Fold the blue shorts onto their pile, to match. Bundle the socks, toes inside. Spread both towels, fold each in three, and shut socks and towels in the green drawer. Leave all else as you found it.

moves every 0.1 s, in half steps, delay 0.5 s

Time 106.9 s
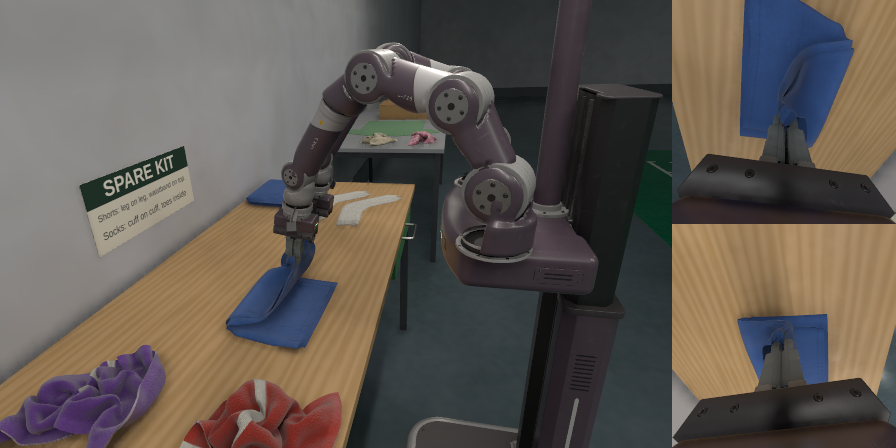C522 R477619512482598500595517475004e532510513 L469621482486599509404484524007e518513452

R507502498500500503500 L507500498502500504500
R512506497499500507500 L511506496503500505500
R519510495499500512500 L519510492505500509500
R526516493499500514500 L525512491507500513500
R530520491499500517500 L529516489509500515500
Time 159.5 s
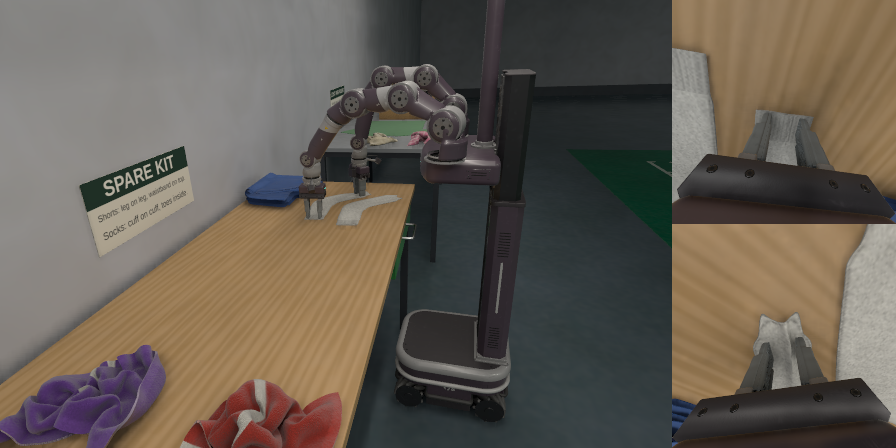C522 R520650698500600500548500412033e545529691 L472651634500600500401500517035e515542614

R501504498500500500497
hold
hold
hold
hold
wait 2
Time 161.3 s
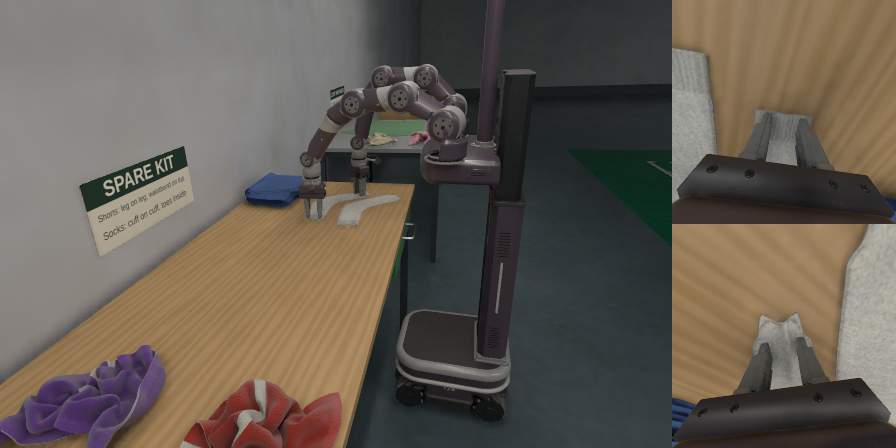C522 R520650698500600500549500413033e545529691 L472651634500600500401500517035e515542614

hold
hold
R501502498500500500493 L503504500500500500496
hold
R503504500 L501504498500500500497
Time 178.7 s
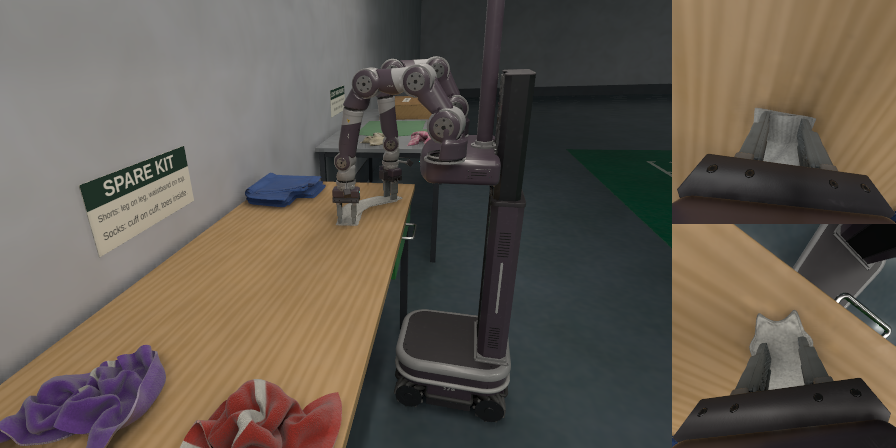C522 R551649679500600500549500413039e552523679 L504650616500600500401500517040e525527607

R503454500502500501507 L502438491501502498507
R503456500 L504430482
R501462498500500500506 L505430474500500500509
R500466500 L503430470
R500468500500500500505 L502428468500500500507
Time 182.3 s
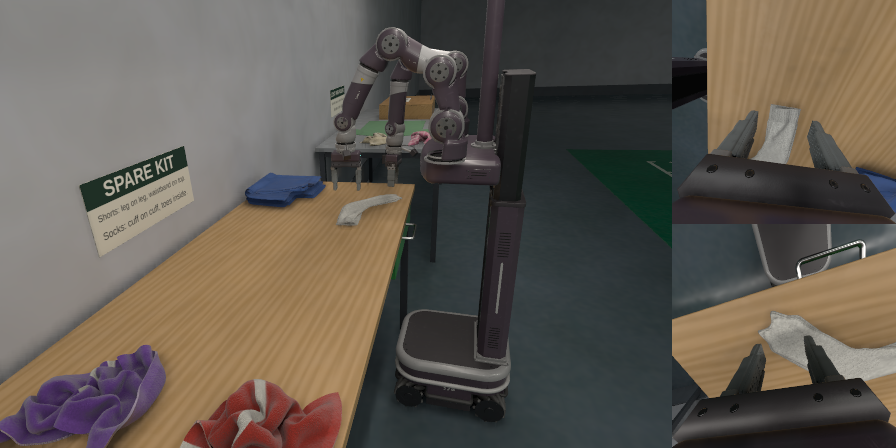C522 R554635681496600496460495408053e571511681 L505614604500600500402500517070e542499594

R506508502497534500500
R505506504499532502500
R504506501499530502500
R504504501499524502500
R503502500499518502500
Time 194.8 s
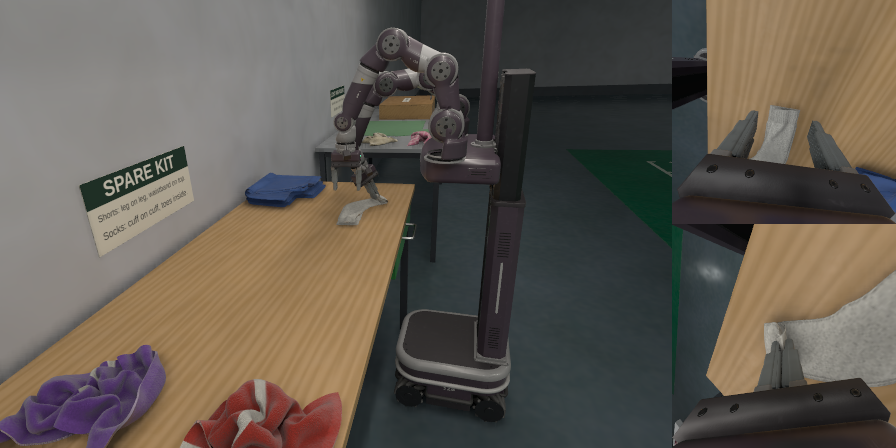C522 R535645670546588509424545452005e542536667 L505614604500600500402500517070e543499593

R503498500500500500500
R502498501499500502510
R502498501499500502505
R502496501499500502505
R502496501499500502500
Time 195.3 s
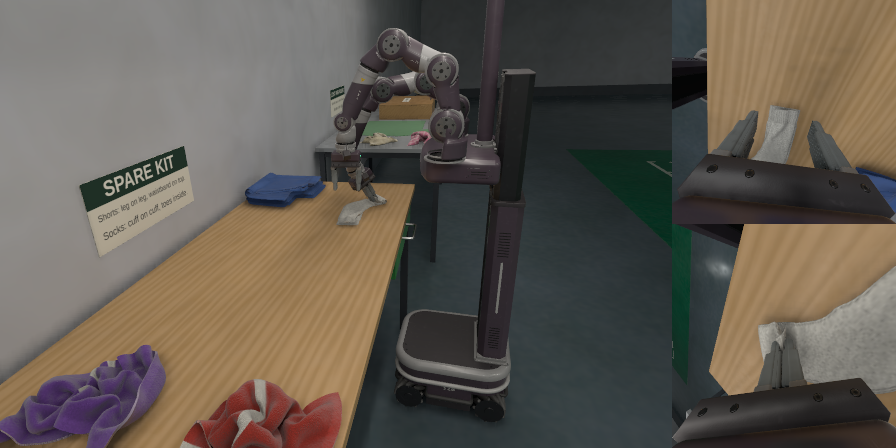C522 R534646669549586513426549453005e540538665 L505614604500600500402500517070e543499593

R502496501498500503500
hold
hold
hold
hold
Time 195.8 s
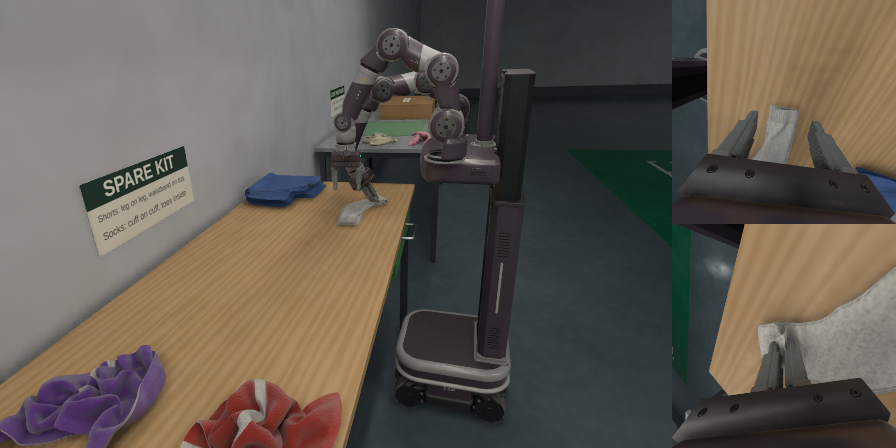C522 R534646669548587512426548453020e541537666 L505614604500600500402500517070e543499593

hold
R495498496501500506500
R489500491500500510500
R481502488497500513500
R475502486496500518500
R468500483497500520500
R463498479496500522503
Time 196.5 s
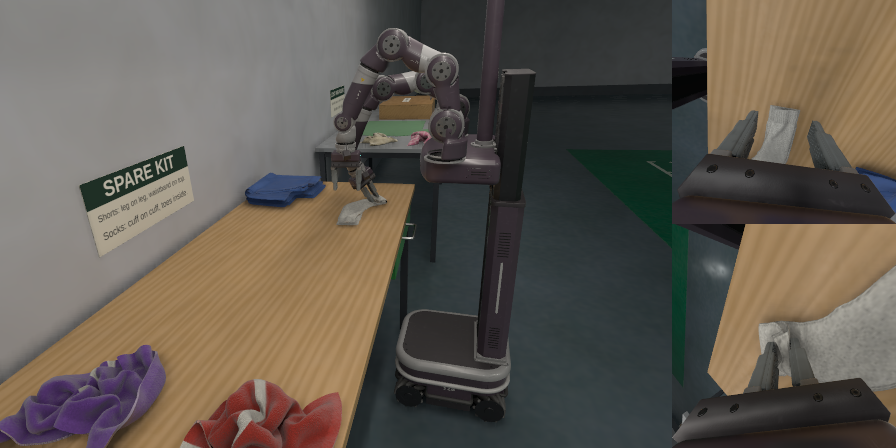C522 R533646669547588511425546453020e541535666 L505614604500600500402500517070e543499593

R466494478496500522503
R472488483496500522507
R486476492494500521500
R498464499494500518509
R506458502495500516500
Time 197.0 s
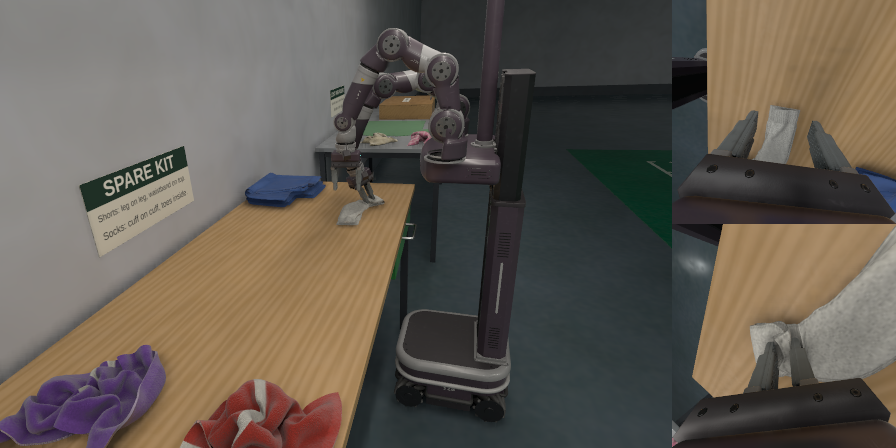C522 R527646665533594509419533452022e543533664 L505614604500600500402500517070e543499593

R508460503495500516503
R514472508497500513500
R525486514499500512500
R534494519498500509500
R535494520498500509505
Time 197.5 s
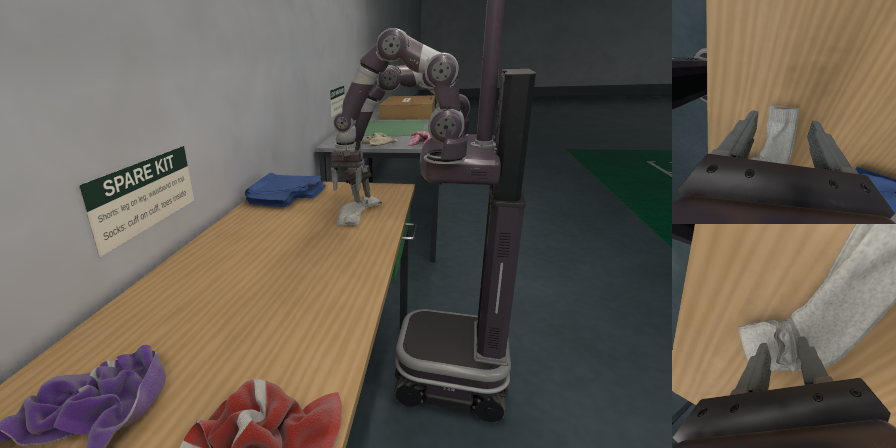C522 R522641662515599505415515450039e549523664 L505614604500600500402500517070e543499593

R535494520498500509500
R535496520499500507500e512482514 Le500502500
R534496519499500507500
R530496516498500506503
R526498513498500506500
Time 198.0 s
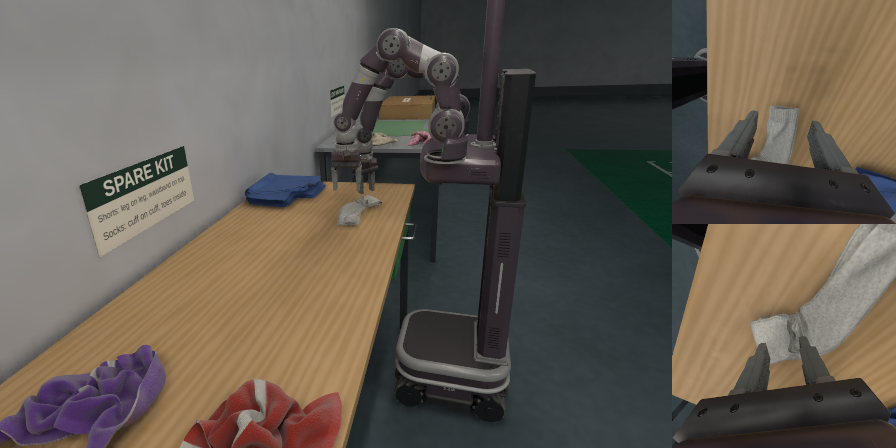C522 R527636665504600502413504450047e556515668 L505614604500600500402500517070e543499593

R518498509
R511498506
hold
hold
hold
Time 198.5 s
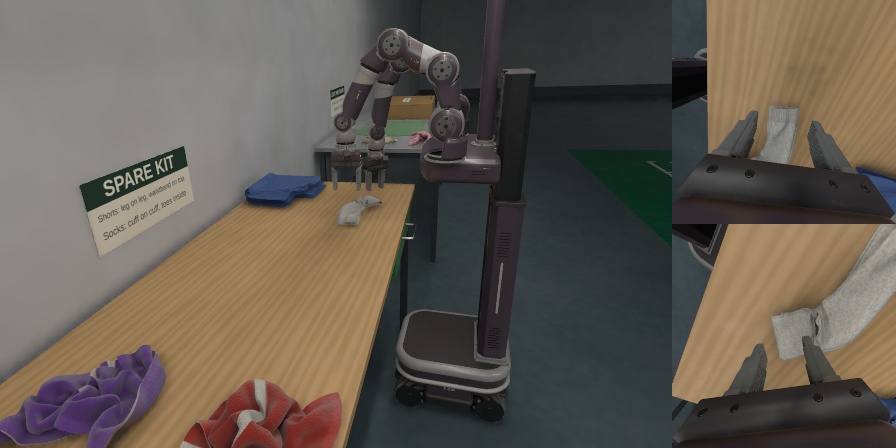C522 R536635670496600500413497450050e559511671 L505614604500600500402500517070e543500593

R499504502500502503497
R496510502499502504494
R495518503496502505500 Le494496501
R493522505496504505500
R493526505498504506500
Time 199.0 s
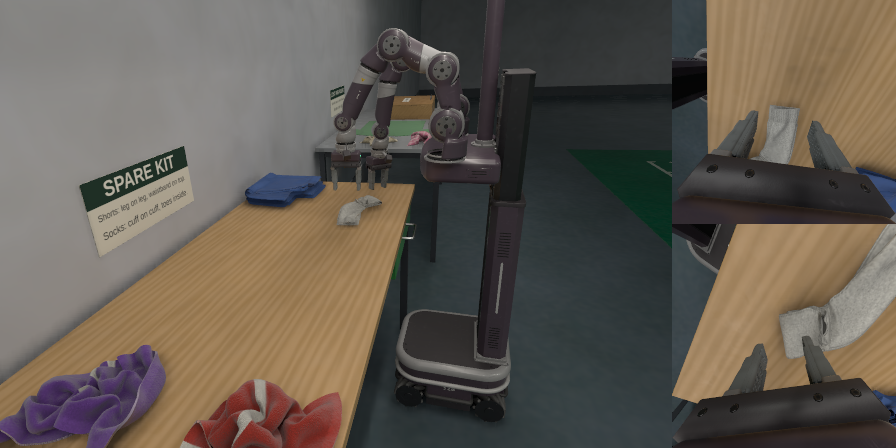C522 R537635671495600500413496450050e560511672 L505614604500600500402500517070e543500593

R496528505498502506500
R498528503
R502526501499500502497
R503522500
R500514500
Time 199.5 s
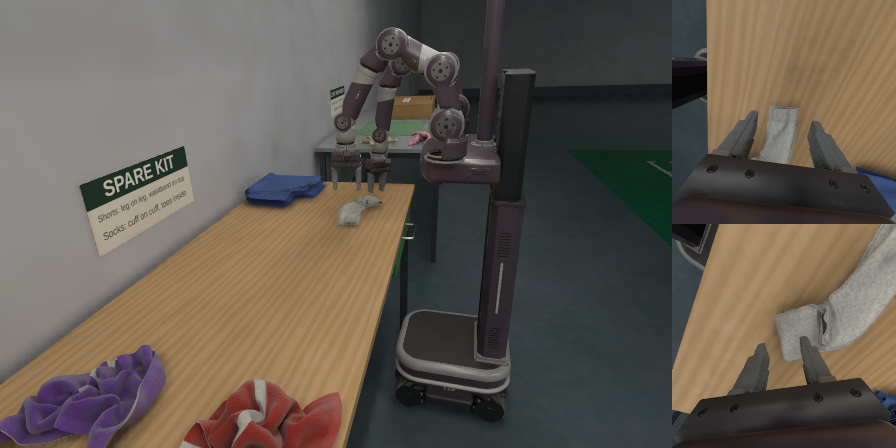C522 R535640672491600498412491453044e560517673 L505614604500600500402500517070e543499593

R501506498
hold
hold
hold
hold
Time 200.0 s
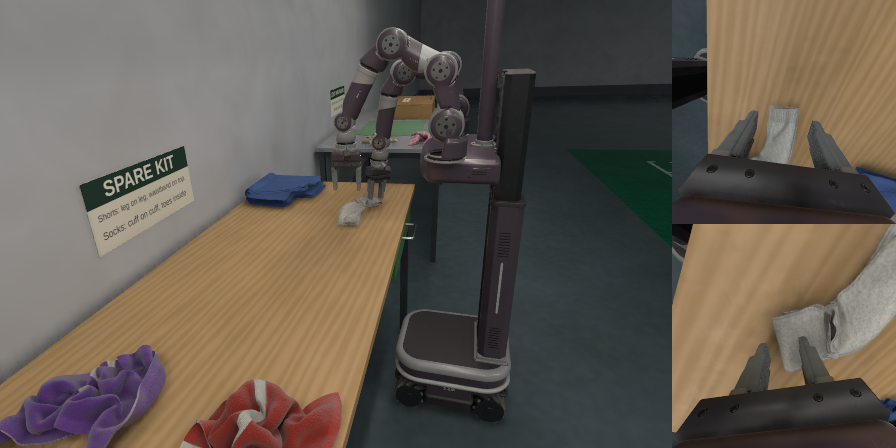C522 R535647672490599497412490453041e562524674 L505614604500600500402500517070e543499593

R500500500
R500502500
R502502501
R503502500
R503502500
R502504501
R500504500
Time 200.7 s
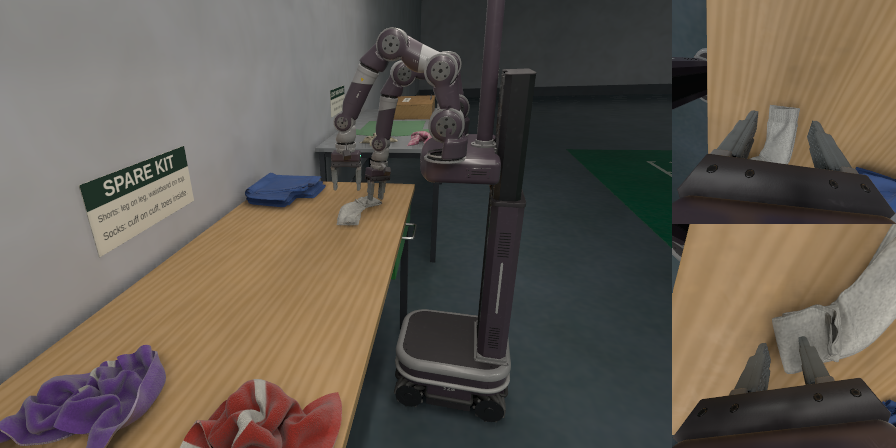C522 R535648672490599497412489453041e562525674 L505614604500600500402500517070e543499593

R501502498500500500495
R498502499
R497502498500500500494
R495500496
R495500496500500500494
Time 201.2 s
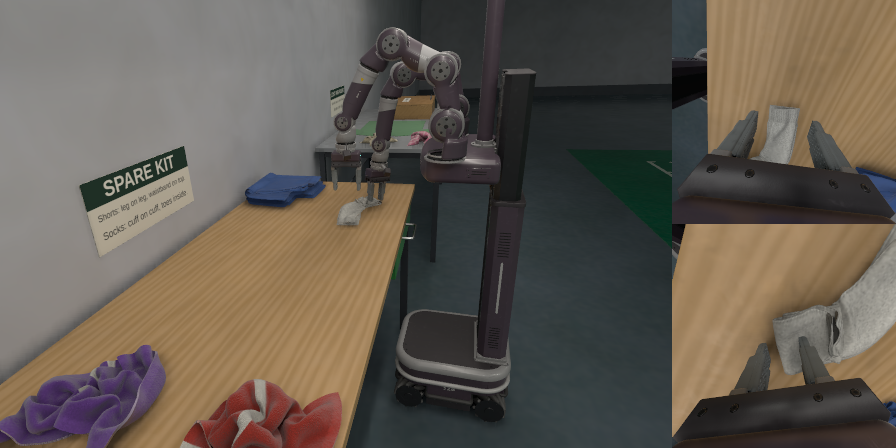C522 R535649672490599497412489453041e562526674 L505614604500600500402500517070e543499593

R495500496
R497502498500500500494
R495502496
R495500496500500500491
R498502499502500501491
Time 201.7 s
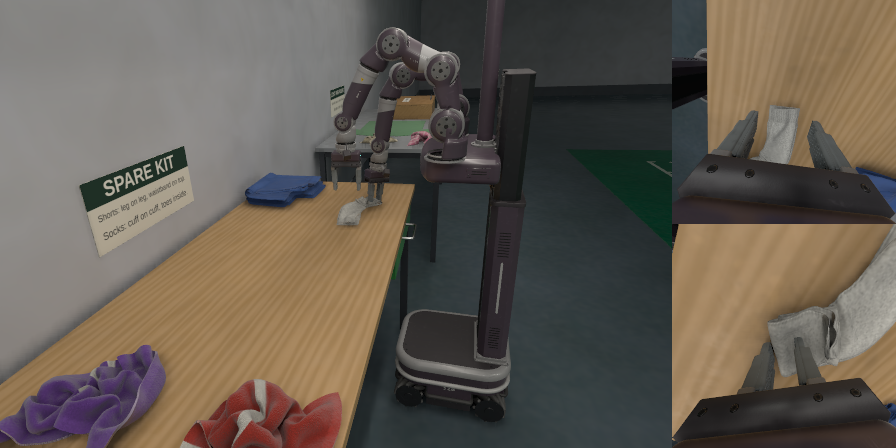C522 R533649672490599497412489453024e560526673 L505614604500600500402500517070e542499593

R500502500500502500495
hold
R503502500500500500500
hold
hold
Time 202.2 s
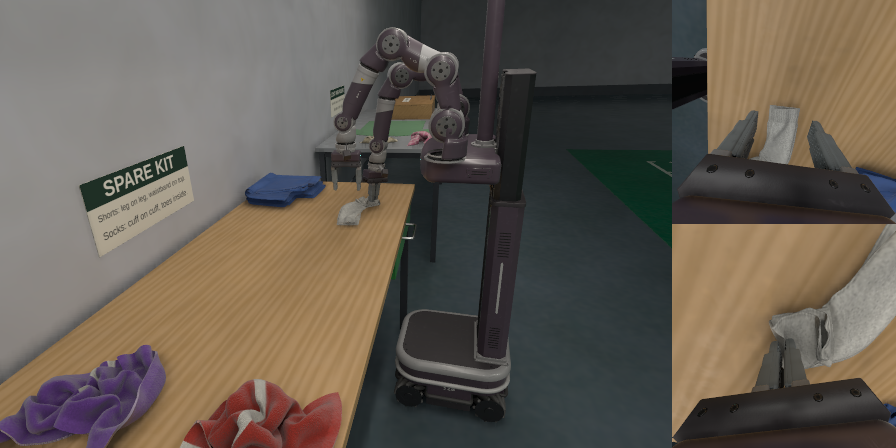C522 R532649671490599497412489453008e559526673 L505614604500600500402500517070e542499593

R502502501500500500490
hold
R503502500
hold
hold
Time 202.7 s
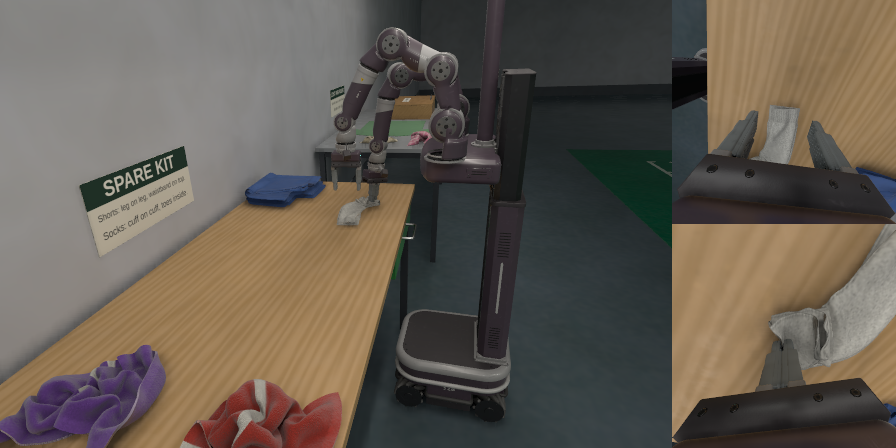C522 R532649671489599497412489453003e559526673 L505614604500600500402500517070e542499593

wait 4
R506498502502500497500
R511492506503500492500
R513484505504500488500
R515478504504500485500e456470498 Le500502500
R508474499502496484500
R498468496501492486500
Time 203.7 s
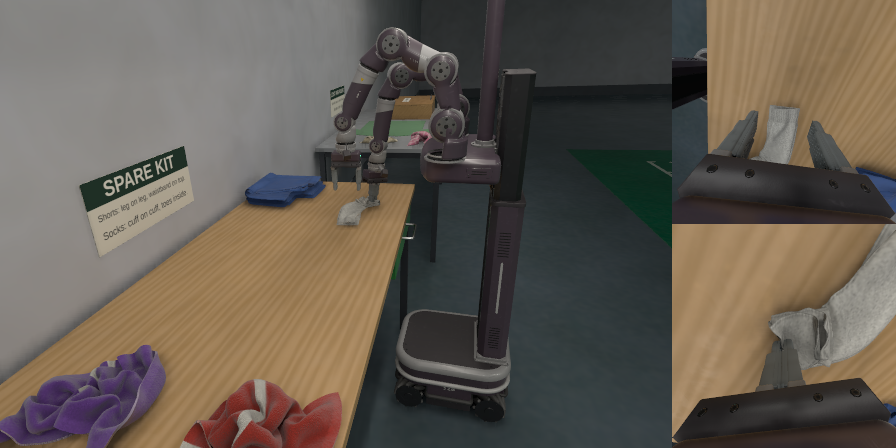C522 R532649671490599497412489453003e558525673 L505614604500600500402500517070e542499593

R492468491501488486500
R487472487500488487500
R481480485499486489500
R476484482500486490500
R478486480500486490500
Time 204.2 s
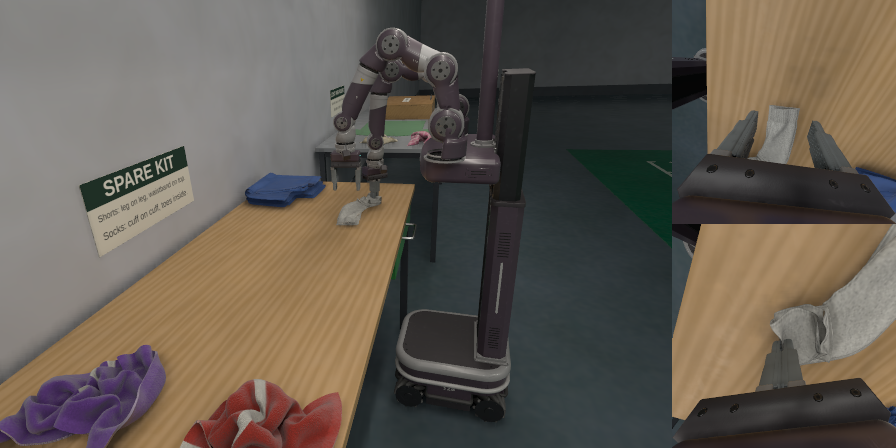C522 R534643671501600500413501451003e550518672 L505614604500600500402500517070e543499593

R478486480499484492500
R476488479499484492500
R478492480502486491500
R479496478503486492500
R480502477503484492500
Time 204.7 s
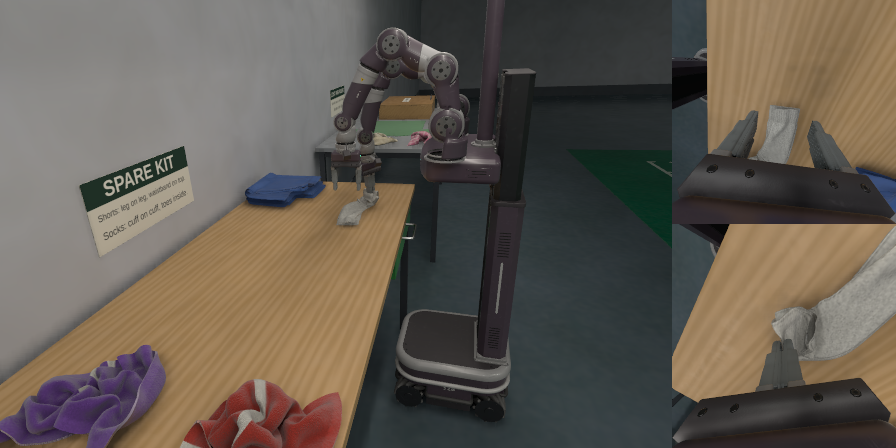C522 R529637668512599501420510441003e549517668 L505614604500600500402500517070e543499593

R481506475505484494500
R480506477505486494500
R480506477506486492500
R480506477505486494500
R484512478505486494500
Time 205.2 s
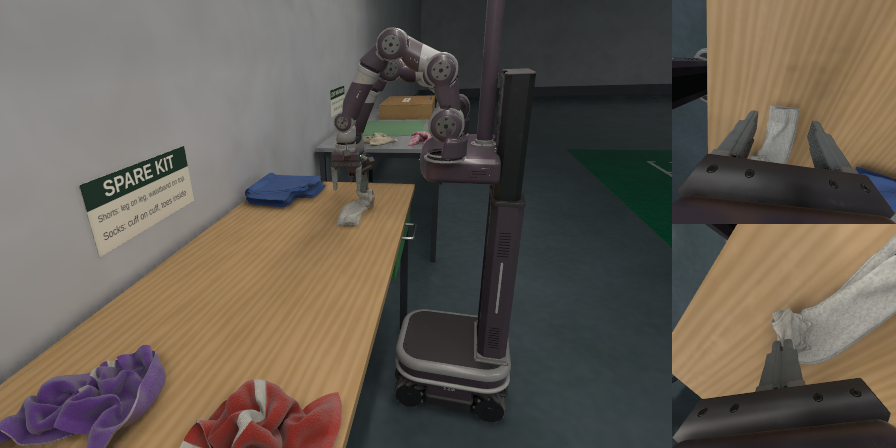C522 R522636662520598505430517430003e546521663 L505614604500600500402500517070e543499593

R489518479507488495500
R489518479505488497500
R488516483505488497500
R493514487502492497500
R495510491501494498500
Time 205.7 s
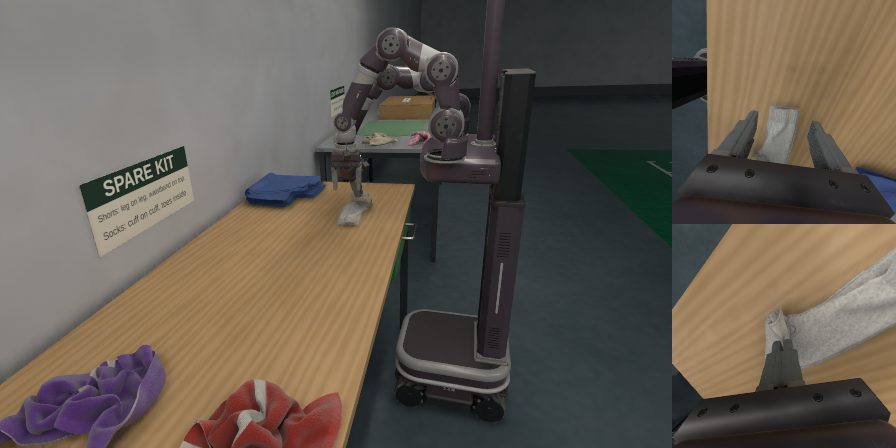C522 R516638655525596513442526423003e542528657 L505614604500600500402500517070e543499593

hold
R501500498
R503498500500500500500
hold
hold
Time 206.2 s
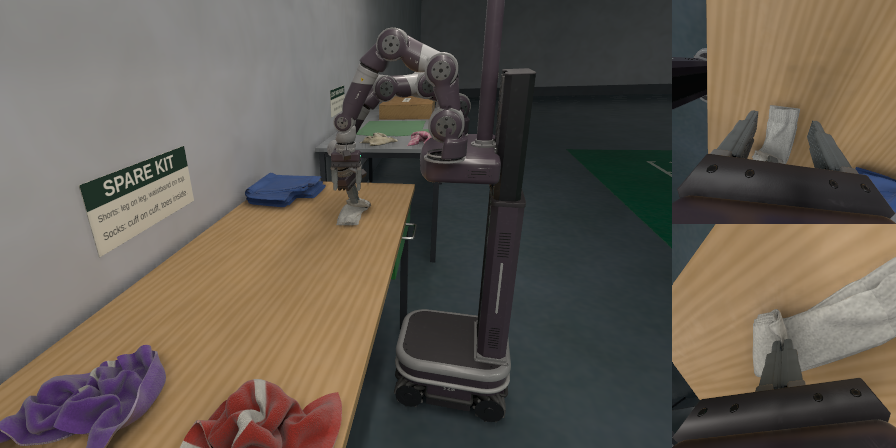C522 R513642650528594519450531419003e540536652 L505614604500600500402500517070e543499593

hold
R498500499500498500500
R495502496
R495504493497496500500
R493504489496494502500
R491506488496492502500
R492506491496494502500
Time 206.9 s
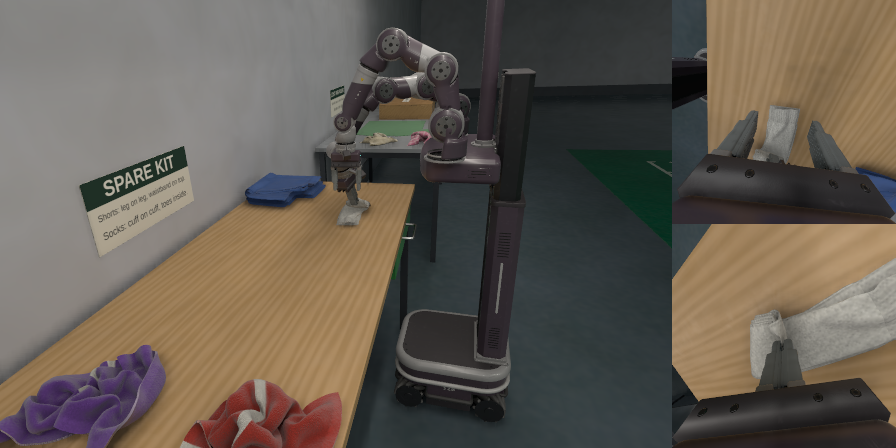C522 R513643650528594520451532419003e540537651 L505614604500600500402500517070e543499593

R493504492496496502500
R495502496499496502500
R498500499
hold
hold
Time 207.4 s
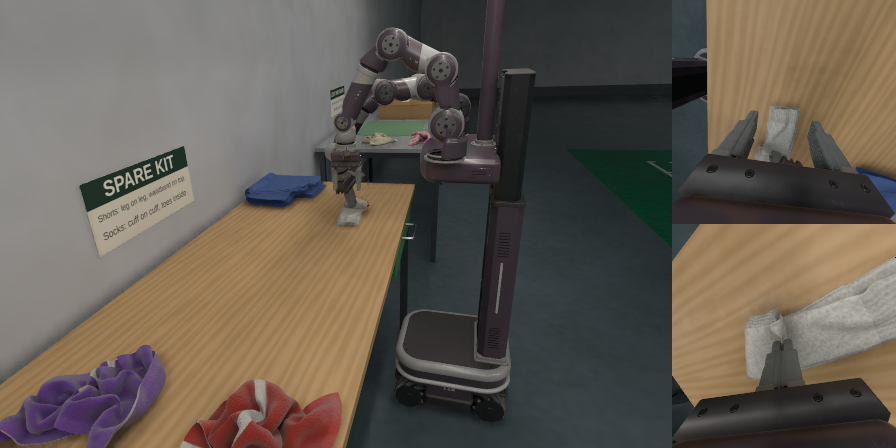C522 R510644647526595519455530416003e539539650 L505614604500600500402500517070e543499593

hold
hold
hold
R503498502
hold
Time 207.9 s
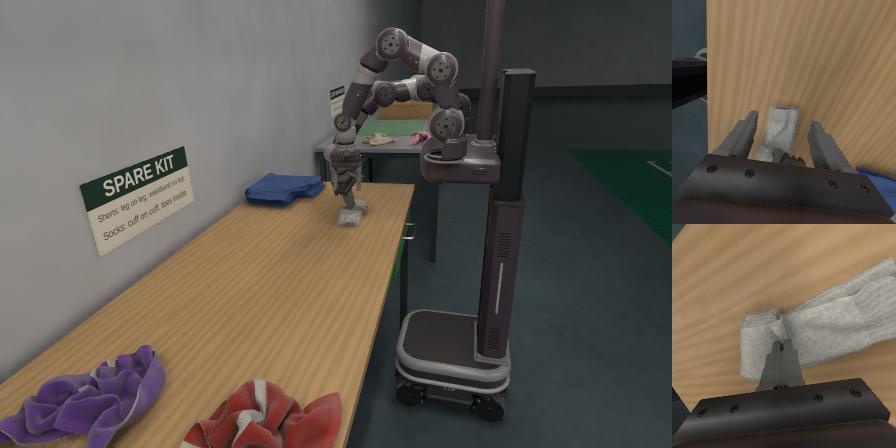C522 R509645646525595519457529414003e539540650 L505614604500600500402500517070e543499593

hold
hold
R503498500499500502510
R503498500497500500515
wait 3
R503492500499500502500 L502500501500494500500
R501488498498500503500 L502502501500486500497
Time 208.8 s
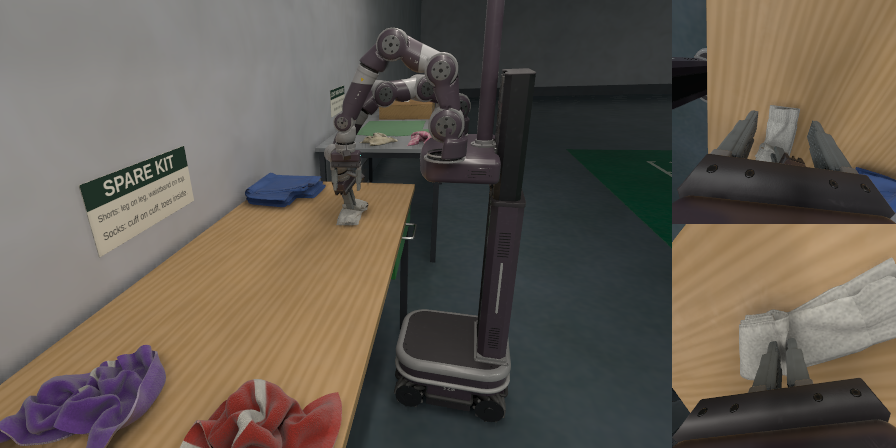C522 R510645646525595518457528414018e539539650 L505614604500600500402500517070e543499593

R501484498498500503503 L500504500500480500500
R500482500498500503504 L500506500500474500497
R500478500496500505500 L500508500500470500500
R500476497495500506505 L500508500500466500500
R501476498496500505500 L500506500500466500500
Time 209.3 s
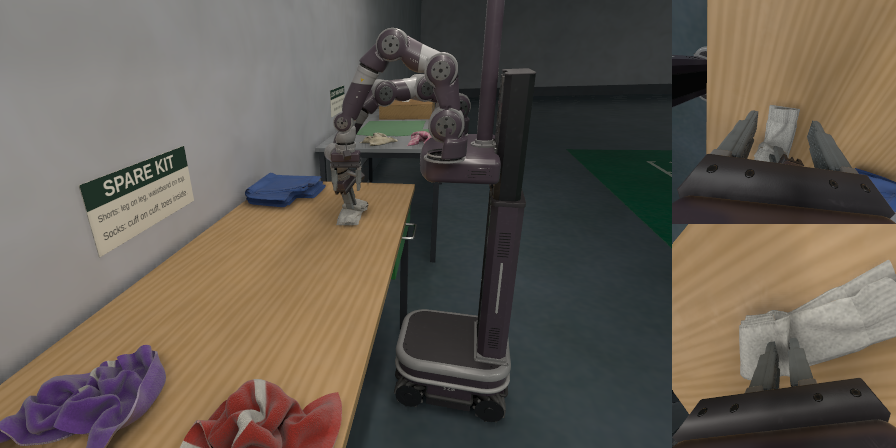C522 R509644646524596517456526414018e540538650 L504614604501600500401500512067e542499593

R501476498495500503500 L500506500499466502496
R500476500495500503500 L500508500499466502500
R501476506496498505506 L499510502500468500500
R509476525496496505500 L499514504503468500500
R514472544495494506505 L501518508503466500497
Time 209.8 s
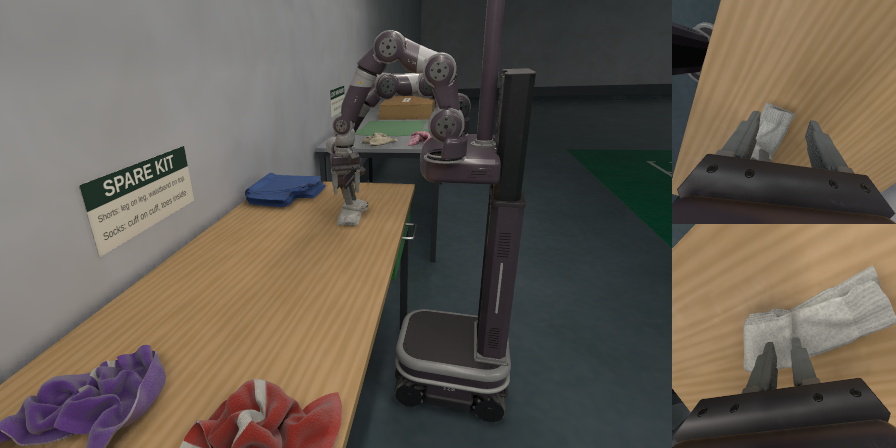C522 R509639646520597514455522413023e542532651 L504617603501600500401501484064e541501594

R517472556495492506500 L503520510501466498500
R517472559496492505504 L501520511501466498500
R517472556498492503500 L501520511503466500500
R515472555496492505504 L501520511503468500500
R518472555496494505500 L500520510501468498500
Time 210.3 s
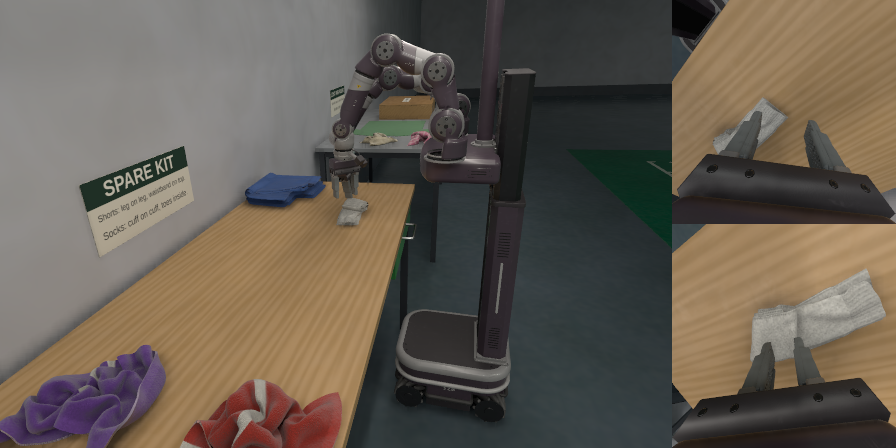C522 R510632650515598510457515411034e545523656 L503621604501600501411501454057e538504594

R520472556498494506504 L500520510501466498497
R517472556498492506500 L500518510503466500500
R517472556498492503504 L503518510503468500500
R517472556498492503500 L501520508503468500500
R515472555496492505504 L500520510501466498497
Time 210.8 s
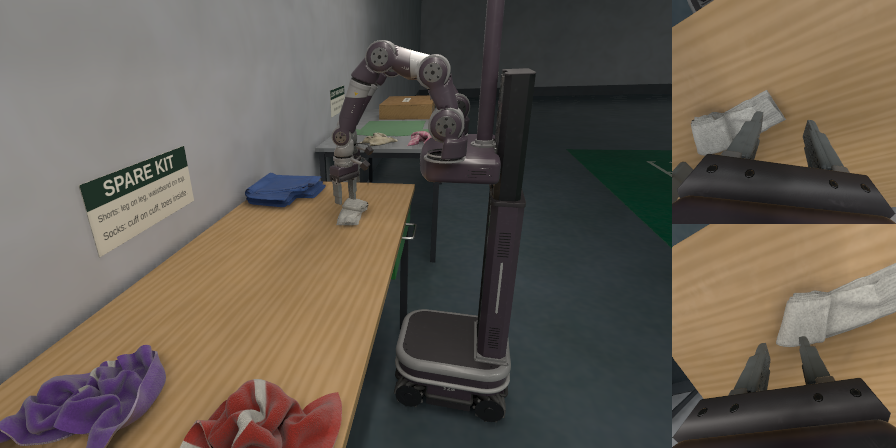C522 R514625665510599506463509408042e550513666 L503627607502600503430503429057e534508596

R515472555496492505500 L500520510501466498500
R517472556499492504504 L501520511503468500500
R518474552499494504500 L501518508503470500500
R515476545498494503500 L502516507503470500500
R512480537498496503500 L501512506502476501500
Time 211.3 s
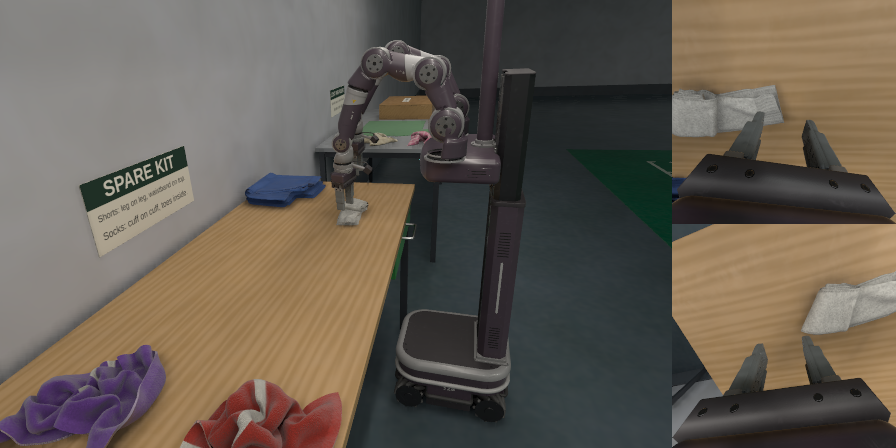C522 R518618680504600503470504405054e557505676 L503633609502600505456505410051e531512598

R508486529500496503500 L501510506500484500500
R506492515 L500504503500492500500
R502496504500500500503
hold
hold
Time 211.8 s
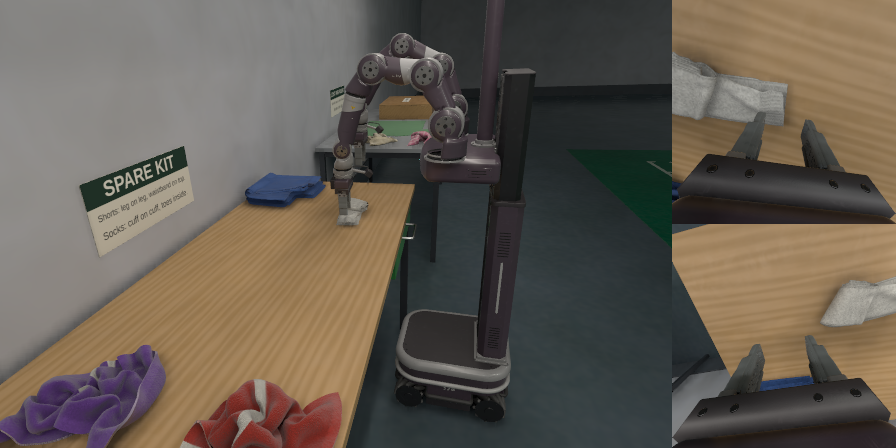C522 R522612693500600500475500403058e563500684 L502638612501600507482507402051e528516600

hold
hold
hold
hold
R502498497
hold
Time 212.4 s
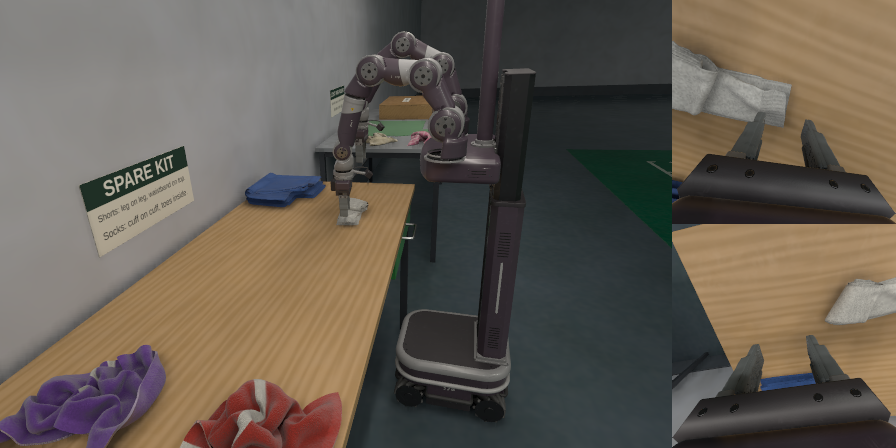C522 R522611695500600500476500403061e564499685 L502638612501600507486507401051e528517600

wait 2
L503504500500500500497
L504510501
L503514502
L505518504
L505522504
L505522504500500500497
L506522502
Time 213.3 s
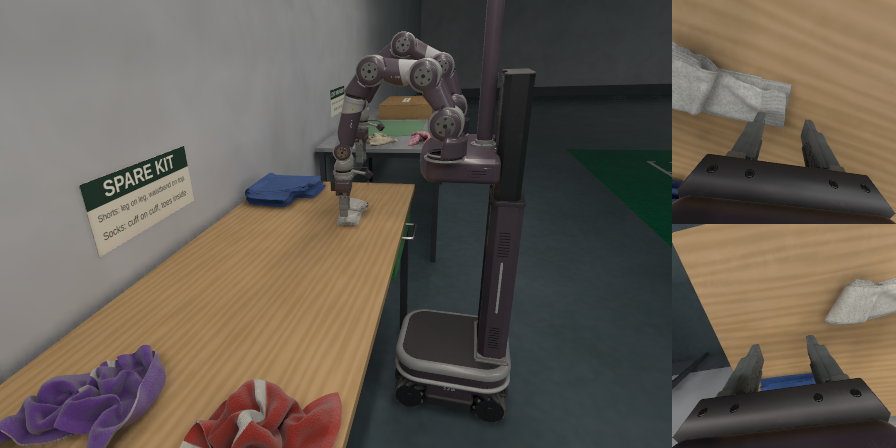C522 R522611695500600500476500403061e564499685 L502639612501600507486507401048e527518600

L505520504
L505516504
L503510502
L503504500
hold
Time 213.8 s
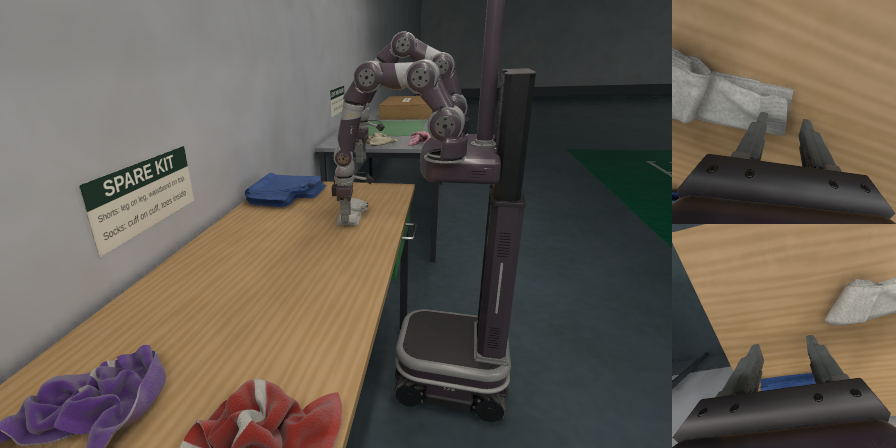C522 R522611695500600500476500403061e564499685 L503645613501600507486507401045e525523602

hold
hold
L500500500
L500502500
L503504500
